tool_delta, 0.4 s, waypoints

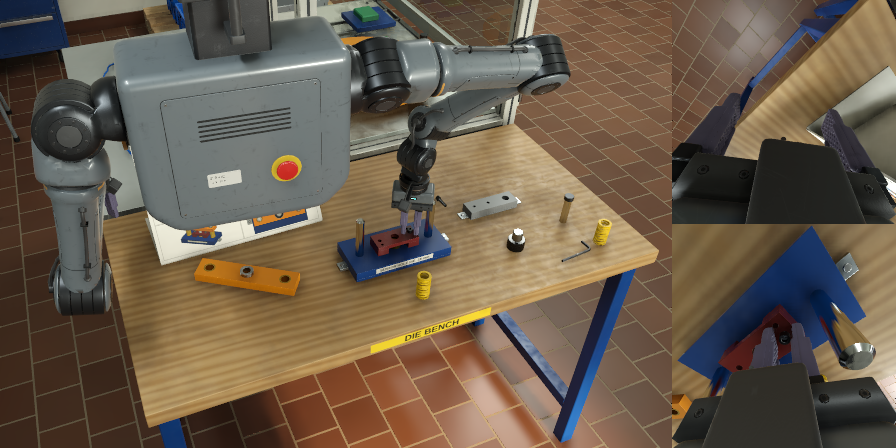R 176 1074 1267, 0 100 0, 99 0 -14, 19. L -553 1012 1210, 0 100 0, 56 0 83, 94. Base. Camera 1144, 0 64 77, 100 0 0

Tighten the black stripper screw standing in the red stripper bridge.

R500500500499500398500 L500500500 B500500500
